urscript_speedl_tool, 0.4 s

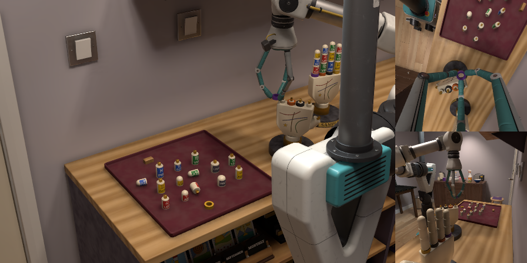R 221 664 1378, 0 100 -1, -39 0 92, 19, tips 0 -16 199, 15 8 199, -13 7 199. Base. Camera 873, 0 49 87, 100 1 0

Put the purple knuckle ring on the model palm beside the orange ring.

speedl(in_tool([-0.075, 0.061, 0.002, 0.00, 0.00, 0.38]), a=5)
rq_move(249)
set_thumb([0.000, 0.000, 0.000])
set_index([-0.001, 0.003, 0.000])
set_middle([0.000, 0.000, 0.000])
set_base([0.000, 0.000, 0.000])
